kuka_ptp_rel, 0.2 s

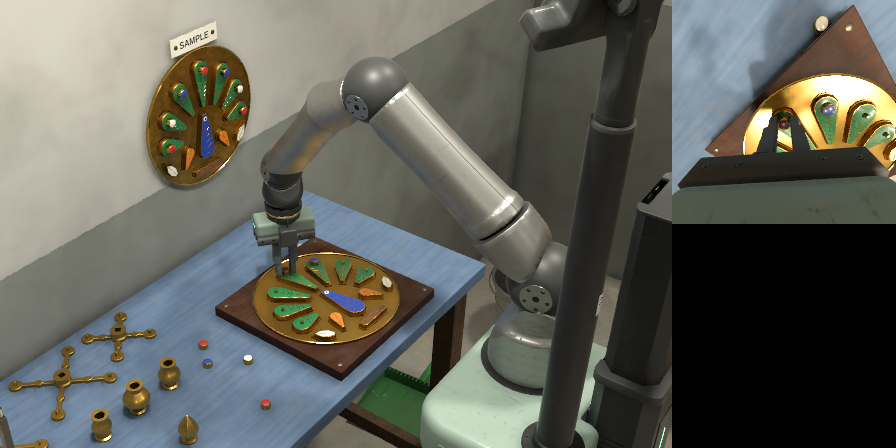R joints -11 44 -19 99 21 40 19, 575 -27 49, 0 0 -100, -62 -79 0, 17. Torso joints 486. Camera -382 1093 1124, 50 -67 -55, -80 -60 0

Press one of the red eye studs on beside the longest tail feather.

PTP_REL {A1 -0.18, A2 -0.88, A3 -0.24, A4 0.30, A5 -0.23, A6 0.46, A7 0.15}
GRIP(0.0)
